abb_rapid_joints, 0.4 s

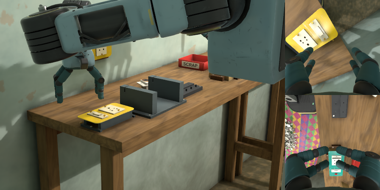R joints 104 91 -105 108 -90 89 -163, 396 -431 143, 0 0 -100, 100 0 0, 14, tips 19 -15 109, 19 15 109, -19 15 109, -19 -15 110. L joints 74 33 -80 92 -106 87 114, 511 123 77, 7 -5 -100, 56 83 0, 94, tips 19 55 131, 19 -55 131, -19 -55 131, -19 55 131. Torso joints 673. Base. Camera -313 898 434, 59 -75 -31, -79 -62 0
T_ROB_R: MoveAbsJ [103.6,90.8,-104.6,107.9,-89.8,88.7,-163.0], vmax, fine, tool0;
T_ROB_R: g_MoveTo 13.8;
T_ROB_R: Set_thumb [18.6,-15.0,109.3];
T_ROB_R: Set_index [18.6,14.9,109.3];
T_ROB_R: Set_middle [-18.6,15.1,109.2];
T_ROB_R: Set_ring [-18.6,-15.4,109.5];
T_ROB_L: MoveAbsJ [74.0,32.6,-80.5,91.7,-105.9,87.0,113.8], vmax, fine, tool0;
T_ROB_L: g_MoveTo 93.8;
T_ROB_L: Set_thumb [18.6,54.8,131.3];
T_ROB_L: Set_index [18.6,-55.1,131.2];
T_ROB_L: Set_middle [-18.6,-55.1,131.0];
T_ROB_L: Set_ring [-18.6,55.1,130.7];
Set_torso [673.4];
Set_base [0.0,0.0,0.0];

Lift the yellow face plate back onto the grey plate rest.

T_ROB_R: g_MoveTo 13.4;
T_ROB_R: Set_thumb [18.6,-15.0,109.2];
T_ROB_R: Set_index [18.6,15.0,109.2];
T_ROB_R: Set_middle [-18.6,15.6,109.4];
T_ROB_R: Set_ring [-18.6,-15.4,109.6];
T_ROB_L: MoveAbsJ [75.2,31.5,-84.9,100.3,-103.4,90.0,72.3], vmax, fine, tool0;
T_ROB_L: g_MoveTo 93.6;
T_ROB_L: Set_thumb [18.6,54.7,131.3];
T_ROB_L: Set_index [18.6,-55.3,131.4];
T_ROB_L: Set_middle [-18.6,-55.0,131.1];
T_ROB_L: Set_ring [-18.6,55.1,130.8];
